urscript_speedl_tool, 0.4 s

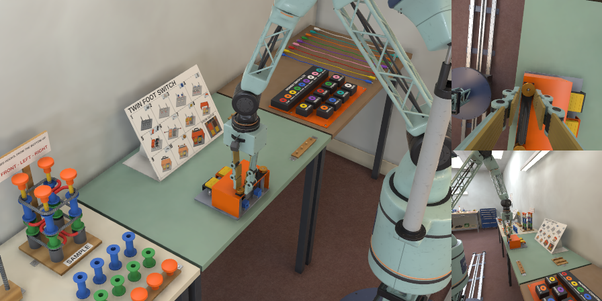R 72 1314 1605, -1 100 -1, -81 0 58, 32. Base. Camera 1443, 1 59 81, 100 -1 0

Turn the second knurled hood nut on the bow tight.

speedl(in_tool([0.071, 0.012, 0.000, 0.00, 0.00, 0.00]), a=5)
rq_move(209)
set_base([0.000, 0.000, 0.000])
